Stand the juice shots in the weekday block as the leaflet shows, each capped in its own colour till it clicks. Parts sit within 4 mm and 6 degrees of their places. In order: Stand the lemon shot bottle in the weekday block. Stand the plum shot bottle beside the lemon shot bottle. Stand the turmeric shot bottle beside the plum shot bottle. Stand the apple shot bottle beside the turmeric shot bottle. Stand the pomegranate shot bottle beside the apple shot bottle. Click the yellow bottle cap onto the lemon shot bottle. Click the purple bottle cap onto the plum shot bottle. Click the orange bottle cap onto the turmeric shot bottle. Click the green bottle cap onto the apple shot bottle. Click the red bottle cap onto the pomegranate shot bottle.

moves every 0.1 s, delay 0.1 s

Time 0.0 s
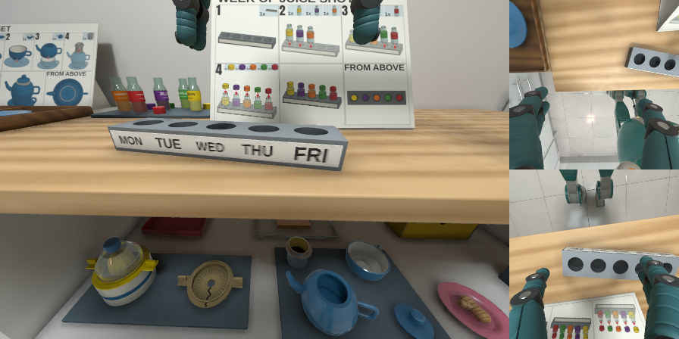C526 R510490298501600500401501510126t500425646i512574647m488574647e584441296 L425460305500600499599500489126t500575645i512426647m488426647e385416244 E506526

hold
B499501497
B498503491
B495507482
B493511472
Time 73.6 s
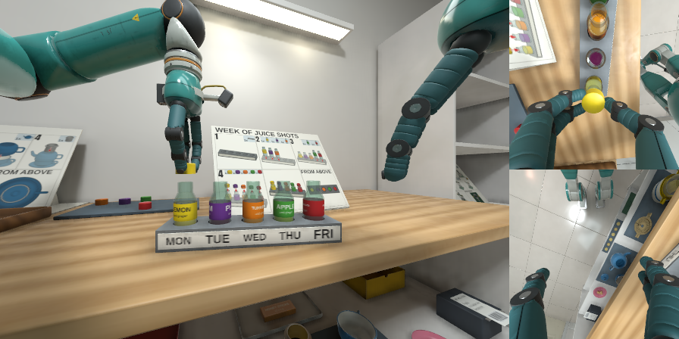C499 R546500278501600500430501571126t500425646i512574647m488574647e602451229 L469499323501600501512500401022t500521645i512481646m488482646e396458322 E546500

L500510500i500526489
L501508500
L500506500
L500507500
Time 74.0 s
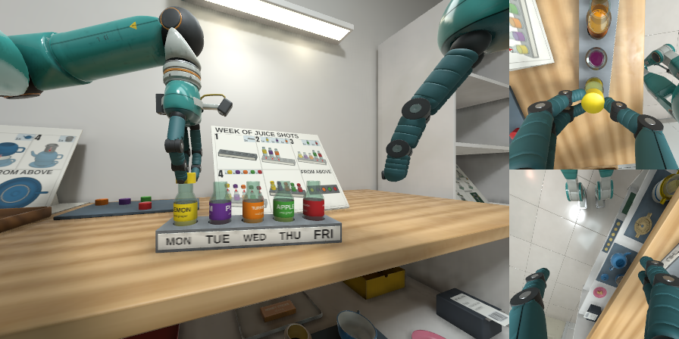C499 R546500278501600499430501571126t500425646i512574647m488574647e602451229 L469503323501600501512501401022t500520645i512481646m488482646e395458321 E546500

L500508500
L500507500
L500506500
L500507500
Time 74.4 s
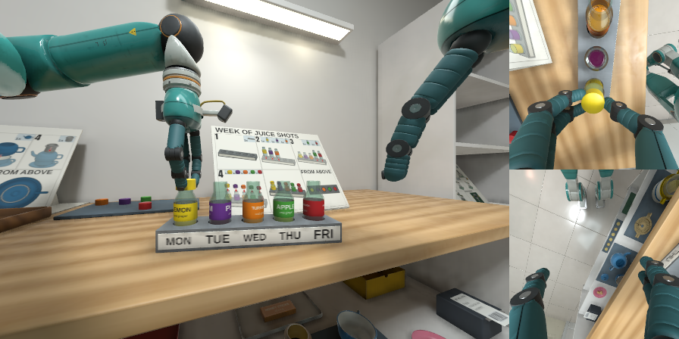C499 R546500278501600500430501571126t500425646i512574647m488574647e602451229 L469505323502600501512501401022t500520644i512480646m488482646e395459320 E546500

L500507500
hold
L500503501
L500500501
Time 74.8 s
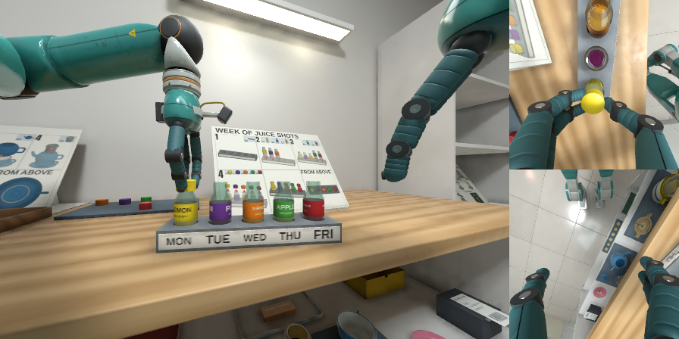C499 R546500278501600500430501571126t500425646i512574647m488574647e602451229 L469506323502600502512501401022t500520644i512480646m488482646e394459321 E546500

L500497500
L500495500
L500495500
L500497500
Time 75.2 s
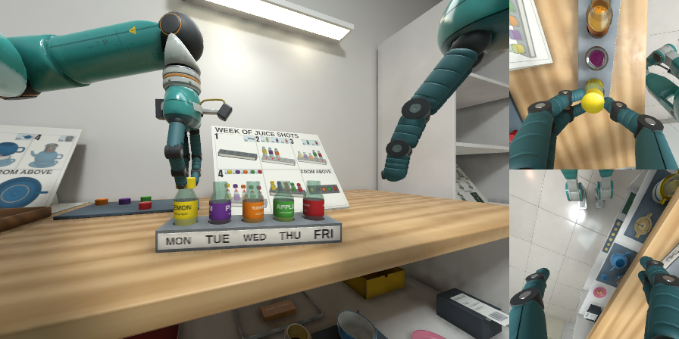C499 R546500278501600499430501571126t500425646i512574647m488574647e602451229 L469504323501600501513501401022t500520644i512480646m488482646e395459320 E546500

hold
L500499500
hold
hold
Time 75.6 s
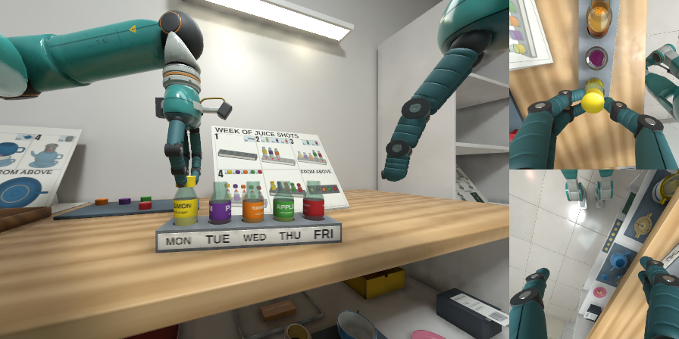C499 R546500278501600500430501571126t500425646i512574647m488574647e602451229 L469504323501600501512501401022t500520644i512480646m488482646e395459321 E546500

hold
L500503500t500484494i500514495m500513496
L500506500t500501500i500501500m500501500
L500505500t500501500i500499500m500499500
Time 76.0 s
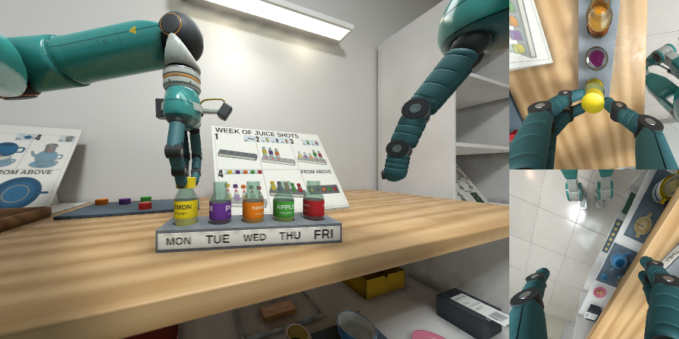C499 R546500278501600500430501571126t500425646i512574647m488574647e602451229 L469505323501600501512501401023t500520645i512480646m488481647e395459321 E546500

Lt500502500i500497500m500498500
Lt500502500i500496500m500496500
Lt500508500i500492500m500490500
Lt500517500i500484500m500482500
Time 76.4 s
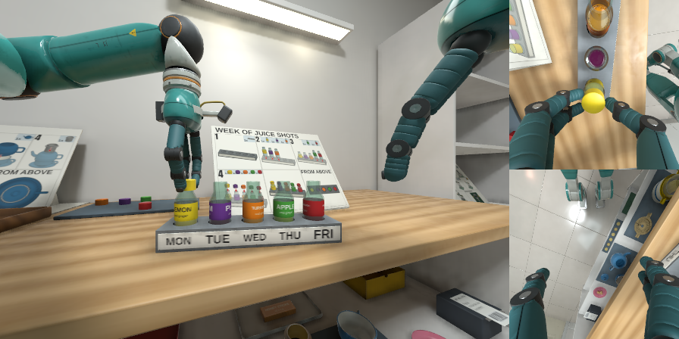C499 R546500278501600500430501571126t500425646i512574647m488574647e602451229 L469506323501600501512501401030t500524645i512476647m488478647e395459321 E546500

hold
hold
hold
L500494500
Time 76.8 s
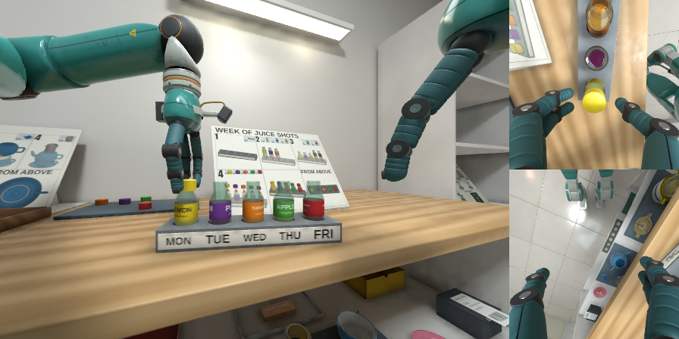C499 R546500278501600500430501571126t500425646i512574647m488574647e602451229 L469506323501600501512501401060t500540645i512462647m488462647e394459321 E546500

L499487501t500500501
L493482506500499500500
L485482513
L474487522500498501500
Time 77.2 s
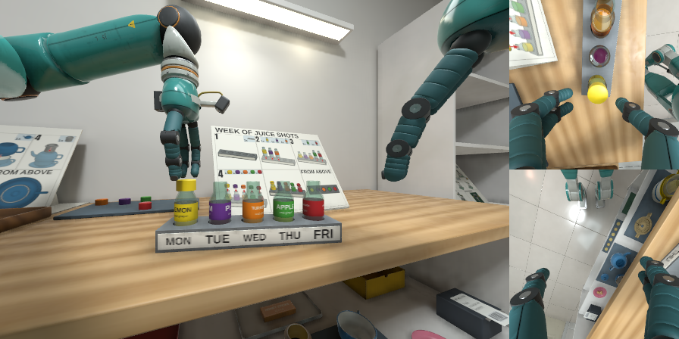C499 R546500278501600500430501571126t500425646i512574647m488574647e602451229 L467500325502600501513501401062t500540646i512462647m488462647e394459320 E546500

L466493529500496501500e481510483
L462498532499496500500e480510480
L462501532500496500500e482502478
L462504532500496501500e485501481
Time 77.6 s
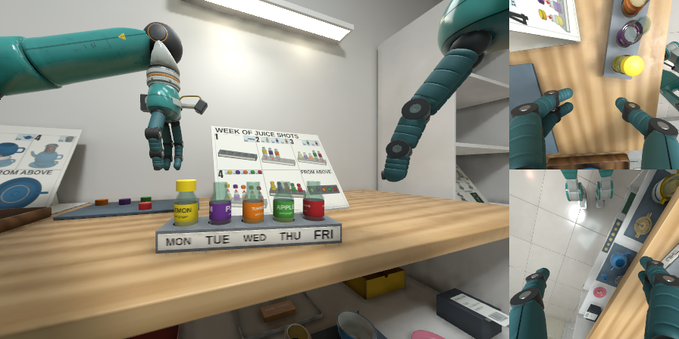C499 R546500278501600500430501571126t500425646i512574647m488574647e602451229 L452497338502600500518500402061t500540646i512462647m488461647e387464314 E546500

L462505533500497501500e489504486
L463505533501497501500e492506490
L463506533501496501500e494504492
L463506533500496500500e496501494
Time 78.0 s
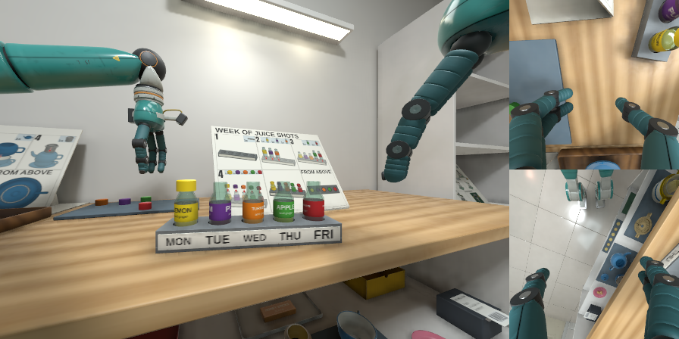C499 R546500278501600500430501571126t500425646i512574647m488574647e602451229 L435499352501600500524500403061t500540646i512461647m488461647e381465307 E546500

L462506532500496500500
L462506532501496501500
L463507533501497501500
L464507533501497501500
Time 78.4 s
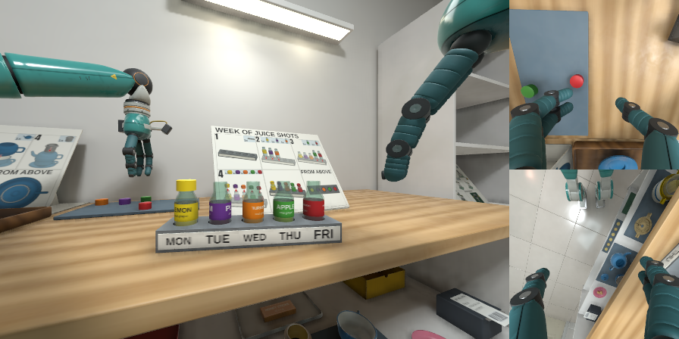C499 R546500278501600500430501571126t500425646i512574647m488574647e602451229 L418502366501600500529500404061t500540646i512461647m488461647e381466305 E546500

L463508533501496501500
L463509533500496501500
L465510532500497500500
L469511529501497500500
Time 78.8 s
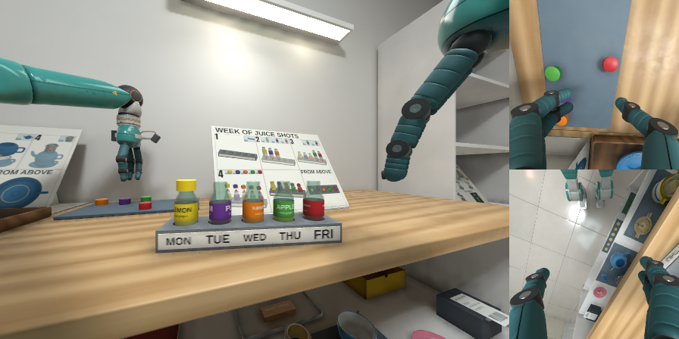C499 R546500278501600500430501571126t500425646i512574647m488574647e602451229 L401506380500600499534499406061t500540646i512461647m488461647e383465310 E546500

L474511525501497501500
L481511519501498501500
L487511513
L493511508
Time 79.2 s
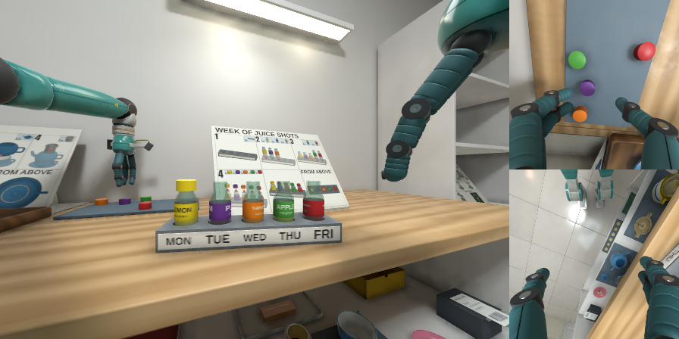C499 R546500278501600500430501571126t500425646i512574647m488574647e602451229 L390511389500600499538499407061t500540646i512461647m488461647e389463316 E546500

L498509504
L500505501
L500502500
L500501500500499500500
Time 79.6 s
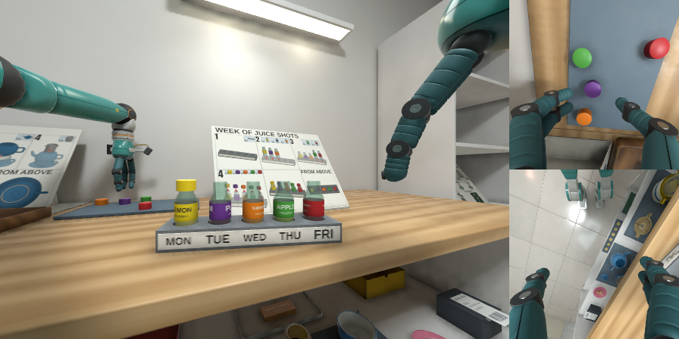C499 R546500278501600500430501571126t500425646i512574647m488574647e602451229 L389514391500600500538500407061t500540646i512461647m488461647e390464317 E546500

hold
hold
L501504501t500496500i500504500m500504500
L501509501t500495500i500505500m500505500
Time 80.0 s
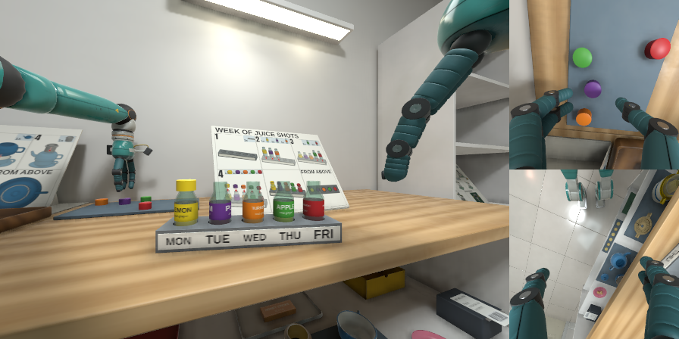C499 R546500278501600500430501571126t500425646i512574647m488574647e602451229 L389514391500600500538500408061t500540646i512462647m488462647e390464317 E546500

L502513500t500495500i500505500m500505500
L501515500501501500500t500495500i500505500m500505500
L501515501t500495500i500505500m500505500
L501514500500500500500t500494500i500505500m500505500e500499500
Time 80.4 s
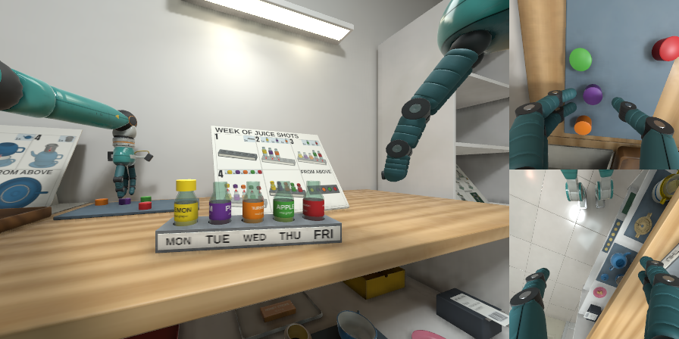C499 R546500278501600500430501571126t500425646i512574647m488574647e602451229 L390520391500600500538500407049t500534646i512467647m488467647e389465317 E546500

L501511500t500494500i500505500m500506500
L500508500t500494500i500505500m500506500
L500505500t500494500i500505500m500506500
L499503500t500494500i500505500m500506500
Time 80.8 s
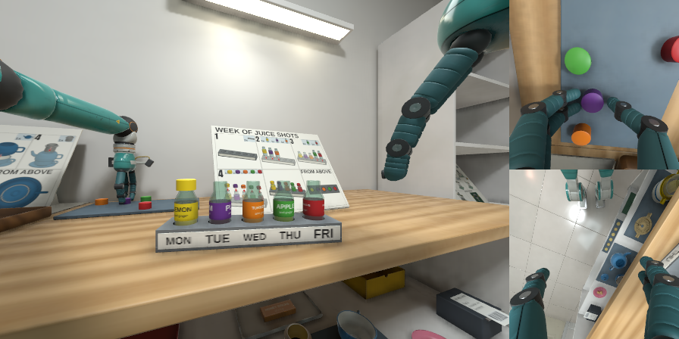C501 R546501279501600499430501572126t500425646i512574647m488574647e601451230 L391525393500600500537500407036t500527646i512473647m488474647e389466318 E546500

L499502500t500494500i500505500m500506500
L500501500t500494500i500505500m500506500
Lt500499500i500505500m500501500
Lt500497499i500501500m500502499
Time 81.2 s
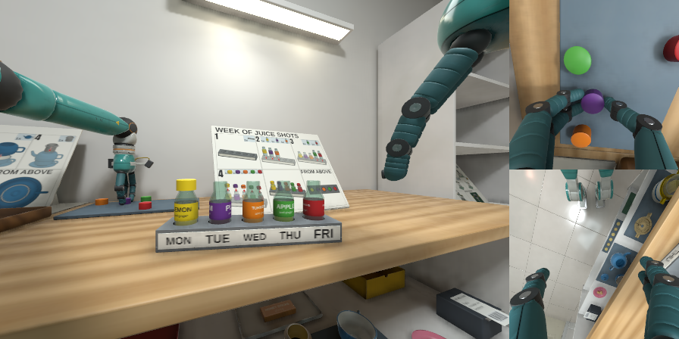C501 R546501279501600500430501572126t500425646i512574647m488574647e601451230 L390526393500600500537500407026t500521646i512478647m488479647e389466318 E546500

Lt500494498i500503499m500505498
Lt500490497i500505498m500507498
Lt500492497i500504498m500506498
hold
L500499500
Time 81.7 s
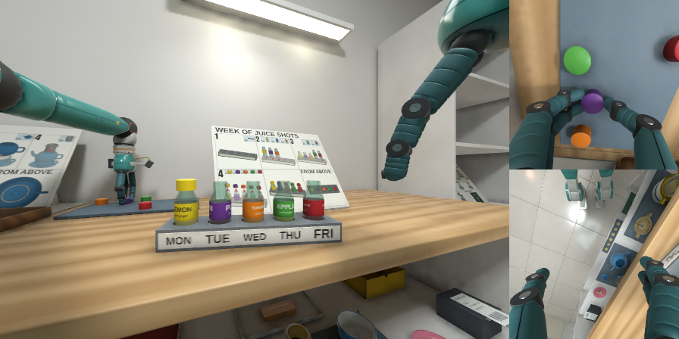C501 R546501279501600500430501572126t500425646i512574647m488574647e601452230 L390526393500600500537500407025t500520646i512478647m488479647e389466318 E546500

L500493500i500505499
L501486499
L509481494
L519480486
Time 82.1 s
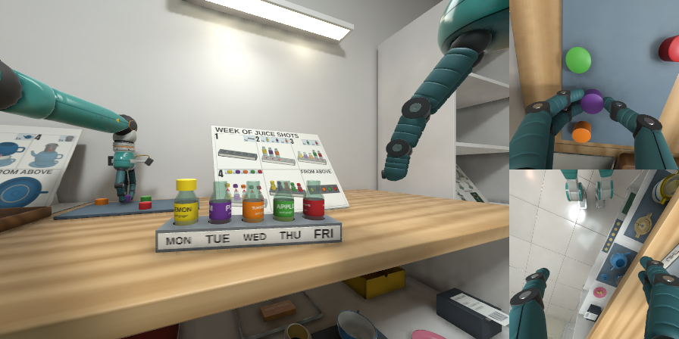C501 R546501279501600499430501572126t500425646i512574647m488574647e601451230 L391522392500600500537500407025t500520645i512478646m488479647e388465317 E546500

L529480478
L538482472
L542485470t500492498m500509498
L543487469i500505498
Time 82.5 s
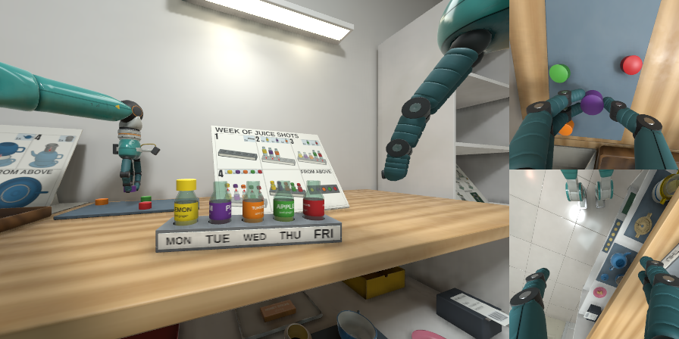C501 R546501279501600499430501572126t500425646i512574647m488574647e601452230 L403514384499600501537501407024t500520645i512479646m488478647e384465312 E546500

L544488469t500491497m500510497
L544489469
L544490469i500504499e501497501
L544491468e503495503
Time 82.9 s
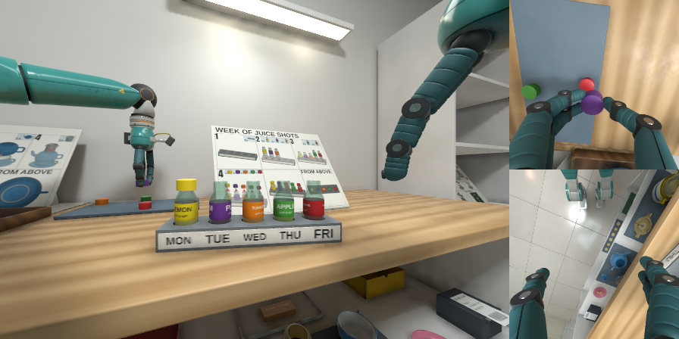C501 R546501279501600499430501572126t500425646i512574647m488574647e601451230 L424508369499600501537501407024t500520646i512480646m488479647e382466310 E546500

L544491468e505495506
L544491469e508495510
L544490469e511493513
L544490469
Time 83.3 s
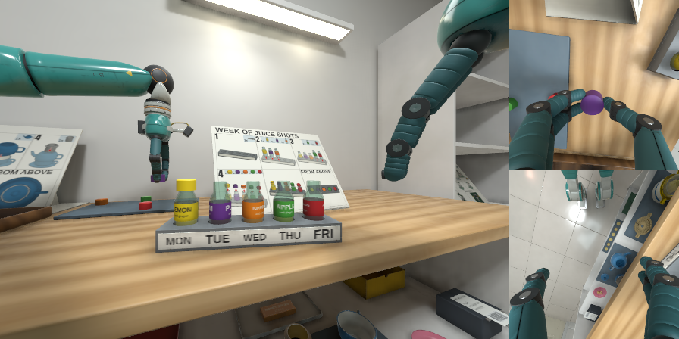C499 R546500278501600500430501571126t500425646i512574647m488574647e602451229 L443503354500600501538501407024t500520646i512480646m488479647e385462312 E546500

L544490469
L544491469
L543491469
L542491470
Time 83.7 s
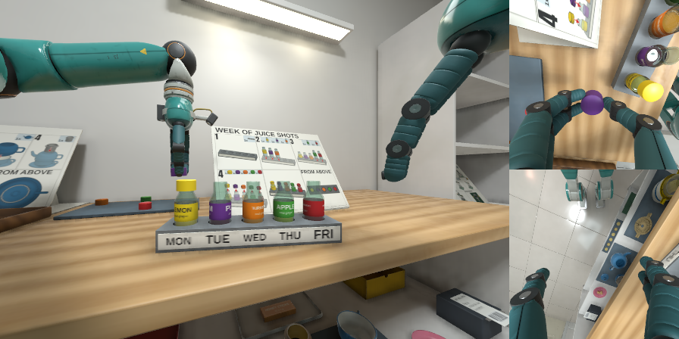C499 R546500278501600499430501571126t500425646i512574647m488574647e602451229 L460500342500600501538501407024t500520646i512480646m488479647e392459318 E546500

L539493472
L533494476
L526496482
L520498486
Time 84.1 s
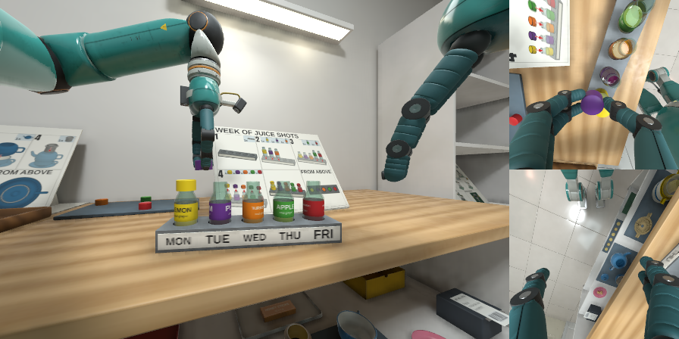C499 R546500278501600499430501571126t500425646i512574647m488574647e602451229 L478496329500600500538500407024t500520646i512480646m488479647e407452328 E546500

L514500490
L509500494
L504501497
hold
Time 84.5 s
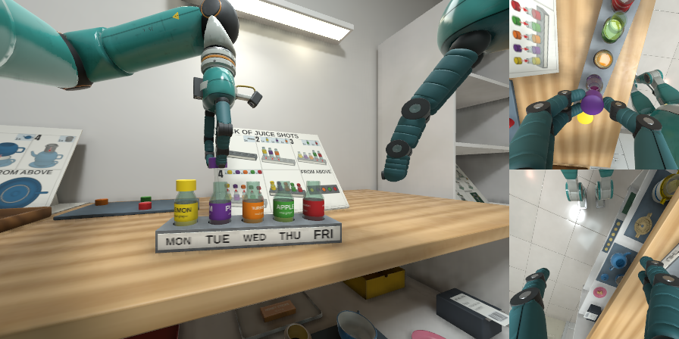C499 R546500278501600499430501571126t500425646i512574647m488574647e602451229 L484496325500600500538500407024t500520646i512480646m488479647e410450329 E546500

L500501500
hold
hold
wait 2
L501504500500500502500t500483493i500510497m500516495
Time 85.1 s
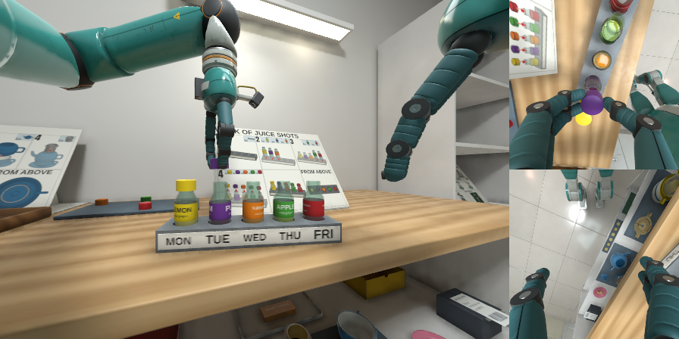C499 R546500278501600500430501571126t500425646i512574647m488574647e602451229 L484496325500600500538500407024t500520646i512480646m488479647e411450329 E546500

L501508501500500503500t500473486i500519493m500524490
L501512501500500503500t500468483i500523491m500528488
L501513500m500529487
L501511500501500501500t500474488i500519493m500525490
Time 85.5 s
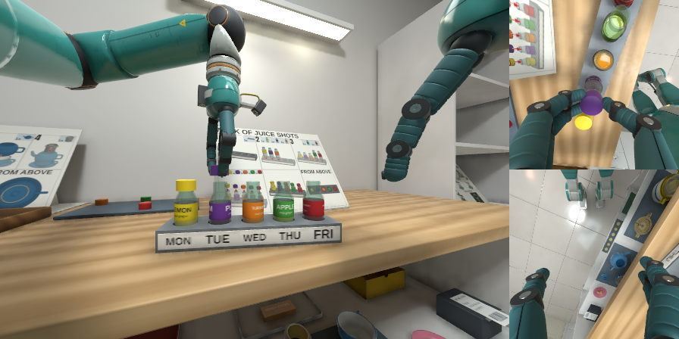C499 R546500278501600499430501571126t500425646i512574647m488574647e602451229 L484500325496600500538501407022t500518645i512480646m488479647e412450330 E546500

L500508500t500478491i500515495m500522492
L500507500
L500507500t500478490
L500507500
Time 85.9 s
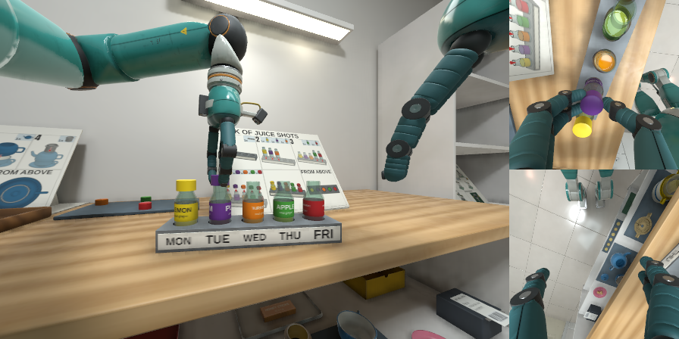C499 R546500278501600500430501571126t500425646i512574647m488574647e602451229 L484504325496600501538502407022t500519645i512480646m488479647e413450331 E546500

L500507500
L500507500
L500507500t500476489i500517494m500523491
L500507501t500474487i500519493m500526489
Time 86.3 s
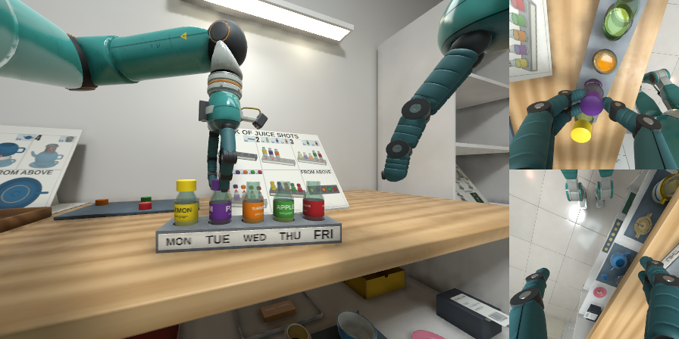C499 R546500278501600500430501571126t500425646i512574647m488574647e602451229 L485506325496600501538502407022t500518645i512480646m488479647e413450331 E546500

Lt500471485i500522492m500528488
L499504500499500500500t500469483i500522491m500529487
L499500500
L499497500
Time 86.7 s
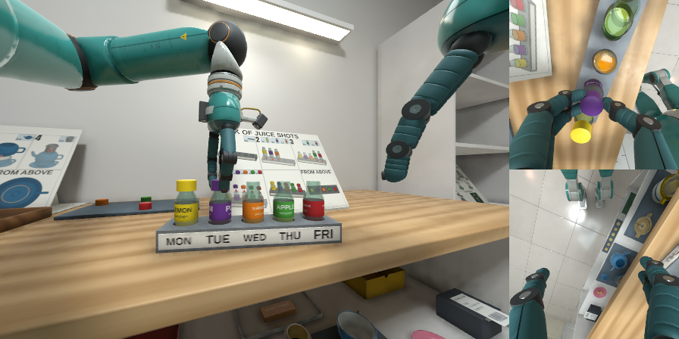C499 R546500278501600499430501571126t500425646i512574647m488574647e602451229 L484506325496600501538502407022t500518645i512481646m488479646e413451331 E546500

L500495500
L500495500t500474488i500518494m500525490
L500497500t500478490i500515495m500522492
hold
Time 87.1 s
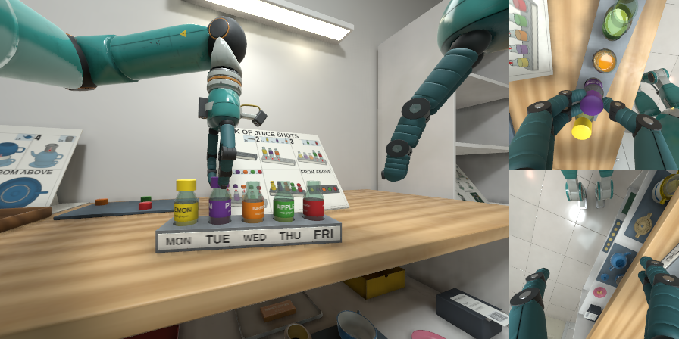C499 R546500278501600500430501571126t500425646i512574647m488574647e602451229 L484505325496600500538502407022t500518645i512481646m488479647e412450330 E546500

hold
hold
L500502500t500489496i500508498m500512497
L500504500t500499500i500501500m500501500
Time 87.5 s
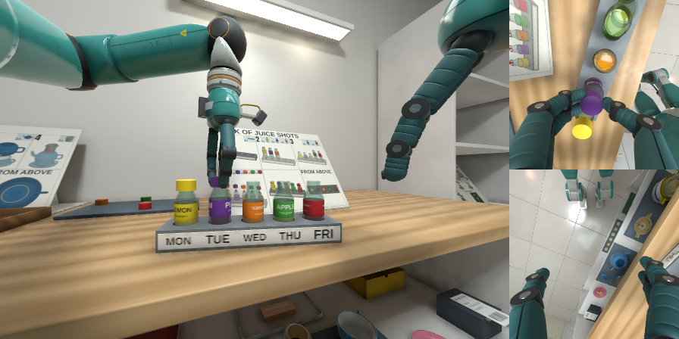C499 R546500278501600500430501571126t500425646i512574647m488574647e602451229 L484505325496600500538502407023t500519645i512480646m488478647e412450330 E546500

L500504500t500501500i500499500m500499500
Lt500502500i500497500m500497500
Lt500503499i500496499m500496499
Lt500509500i500492500m500492500
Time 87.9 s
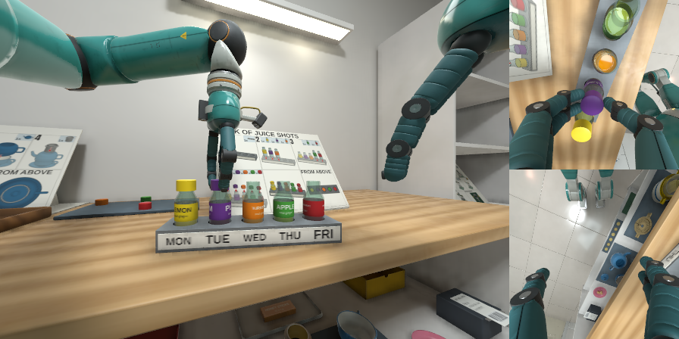C499 R546500278501600500430501571126t500425646i512574647m488574647e602451229 L484506325496600500538502407028t500522645i512478646m488476647e412450330 E546500

Lt500517500i500484500m500486499
Lt500516501m500487500
Lt500510500m500492500
hold
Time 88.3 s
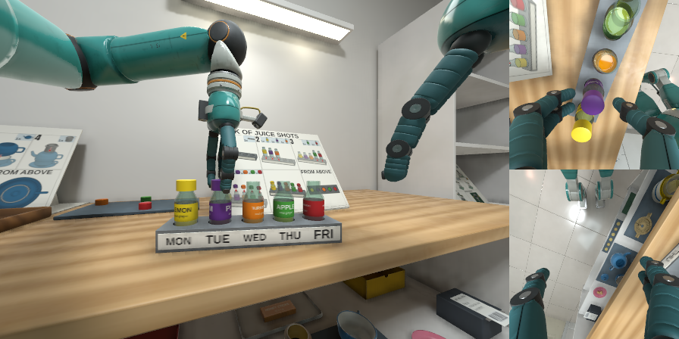C499 R546500278501600500430501571126t500425646i512574647m488574647e602451229 L484506325496600500538502407057t500538646i512464646m488463647e412450330 E546500

L500499500
L500493500
L499486501
L490483505500499500500
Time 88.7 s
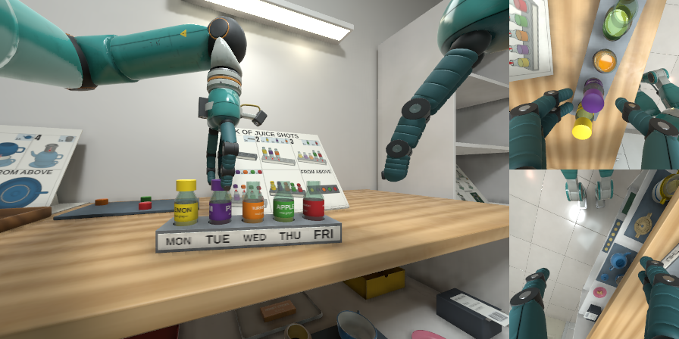C499 R546500278501600499430501571126t500425646i512574647m488574647e602451229 L484504325496600500538502407061t500540645i512462646m488462647e412450330 E546500

L480483511
L467488519500498500500e470510485
L457495525500497500500
L453500527500497500500
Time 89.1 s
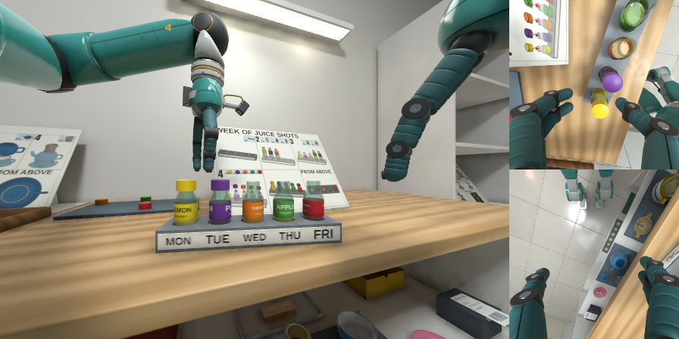C499 R546500278501600500430501571126t500425646i512574647m488574647e602451229 L471498333496600500541502409061t500540645i512462646m488462647e400455324 E546500

L453503527500497499500
L453505527500497500500
L453506527500497500500e475512476
L454508527500496500500e479509477
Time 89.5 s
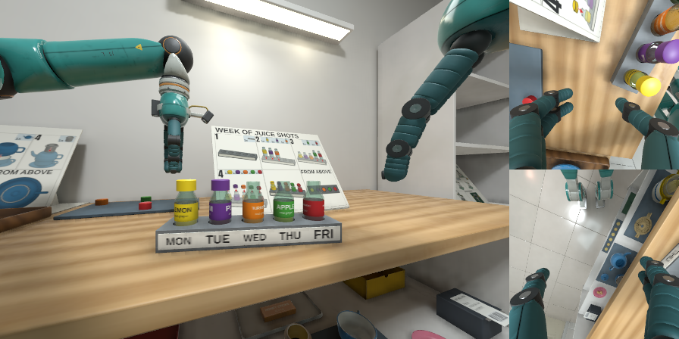C499 R546500278501600500430501571126t500425646i512574647m488574647e602451229 L450499345498600499545500411061t500540645i512462646m488462647e387462313 E546500

L453508526501496500500e482511479
L453508526501497500500e486510482
L454507527500497500500e489506485
L454508527500497501500
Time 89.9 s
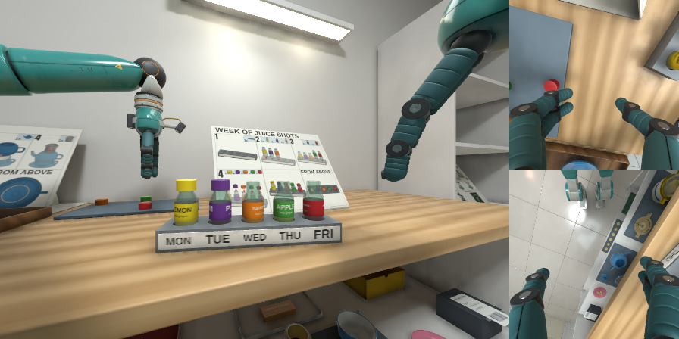C499 R546500278501600499430501571126t500425646i512574647m488574647e602451229 L429503356499600499550500413061t500540645i512462646m488462647e380466305 E546500

L454508527501497500500
L454508527501497500500
L454507527501497500500
L454508527501497500500
